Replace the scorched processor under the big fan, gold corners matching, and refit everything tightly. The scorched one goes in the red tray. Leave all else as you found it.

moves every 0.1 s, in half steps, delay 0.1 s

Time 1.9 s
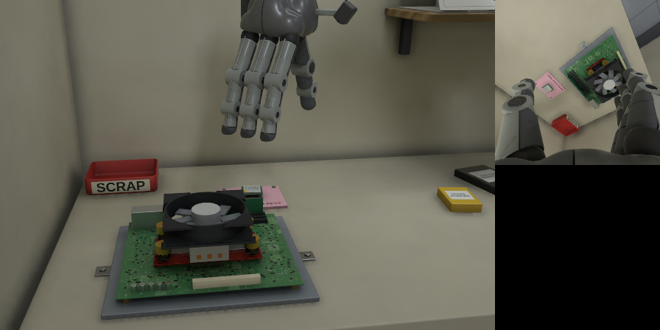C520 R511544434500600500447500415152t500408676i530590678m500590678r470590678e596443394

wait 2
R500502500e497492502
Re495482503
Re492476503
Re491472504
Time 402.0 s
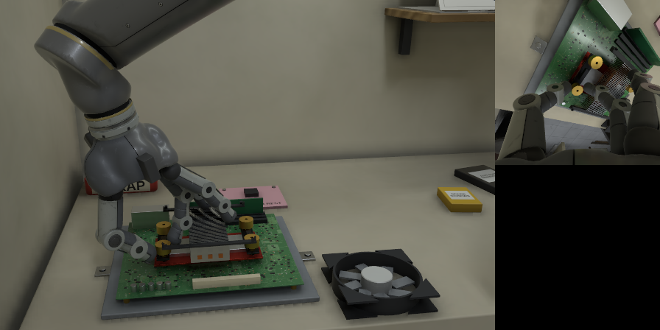C520 R468584408521596518575472560022t500477674i530600674m500522677r470601673e536480357

R504478495500500497500t500499501r500506496
R504462495i500504497r500503498
R502450496r500503498
R506446501502496499500t500499500i500506495r500505496
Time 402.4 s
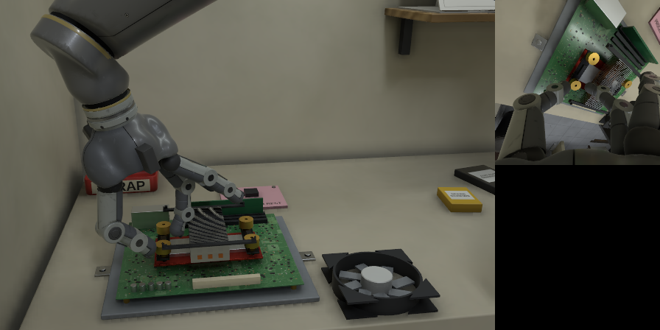C520 R469580407522596518575471560026t500475675i530614666m500524678r470614666e537478356

R514450502502482499500i500507494r500507494
R526462501500460500500t500499501i500508494r500507494
R542480504500434500500i500506495r500506495
R556494507500418500500r500504497
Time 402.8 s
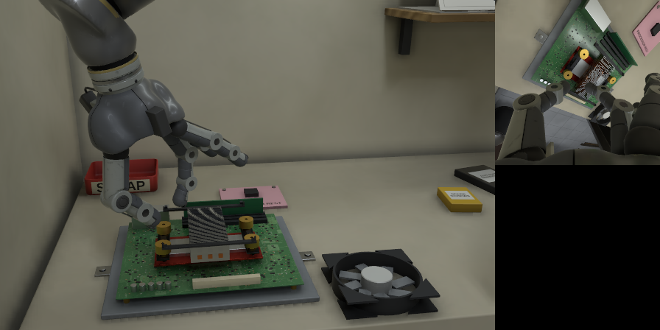C520 R472569408519596522564471571027t500474675i530621660m500524678r470620660e543469354

R558498506500412500500i500502498
R558498506502410499500
R558500506502412499500
R559500507500414500500
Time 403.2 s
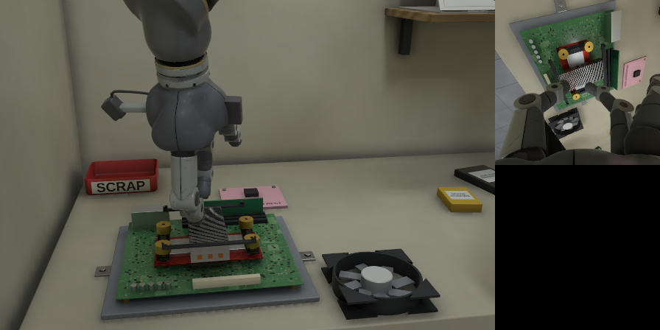C520 R484568409501596529506471596027t500474676i530624657m500524678r470624657e559449354

R559500510500412500500
R554500511500416500500
R547504508500428500500
R533514506500448500500
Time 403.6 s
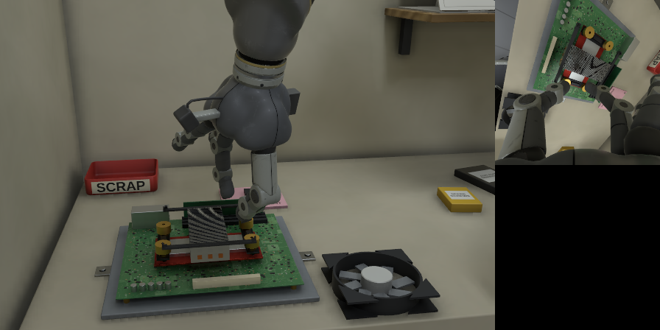C520 R496569411483596524444470578027t500474676i530624657m500524678r470624657e574434367

R515524504500476500500
R503524500499494498500
R502514499
R501502502
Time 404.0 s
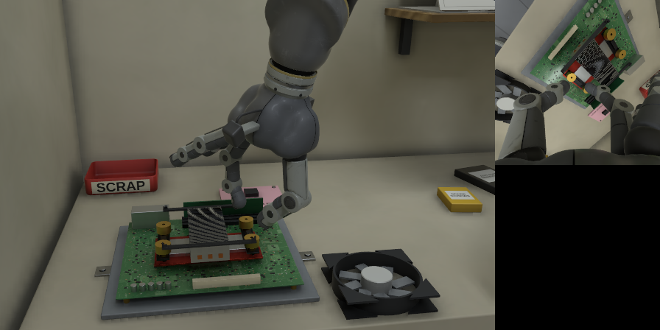C520 R501573411477596519427470561027t500474676i530624657m500524678r470624657e576432374

hold
hold
hold
hold
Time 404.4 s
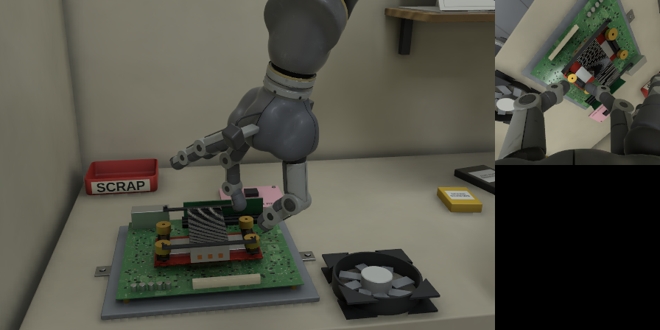C520 R501573411478596519427471562027t500474676i530624657m500524678r470624657e576432374

R500516500500492500500
R498532501498484501500
R498536501498478501500
R501534502500472500500
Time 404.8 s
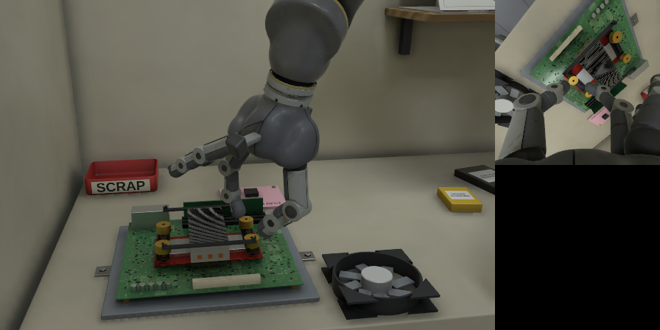C520 R500577411476596517423471557027t500474676i530624657m500524678r470624657e574433376

R503530500500472500500
R500526500498474501500
R498514501498484501500
hold
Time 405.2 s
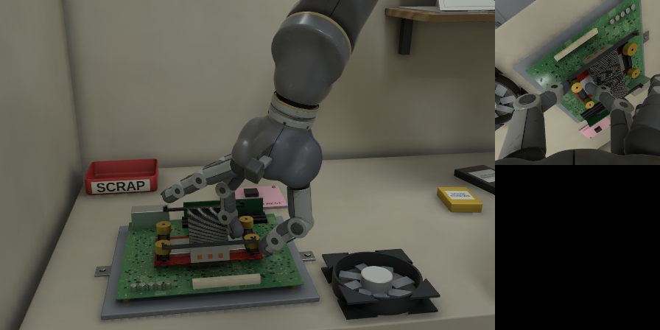C520 R501584411473596512413471540026t500474676i530624657m500523678r470624657e571435385

R499500498m500503501
Rm500504501
Rt500505500m500498501
Rm500496501
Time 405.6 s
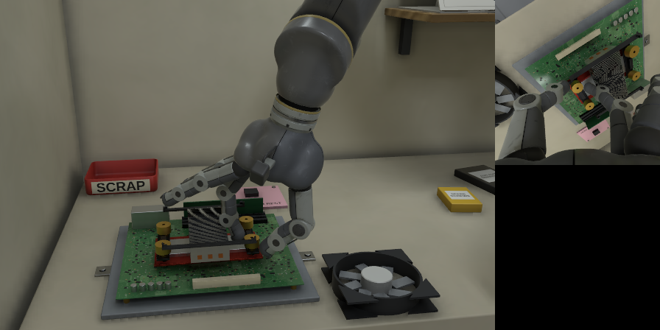C520 R501584412473596511412470538025t500474676i530624657m500522678r470624657e571435387

Rt500506500
Rt500500499m500495500
Rt500502499m500497499
Rt500515494i500497503m500479491r500497503
Rt500528488i500493506m500462479r500493506
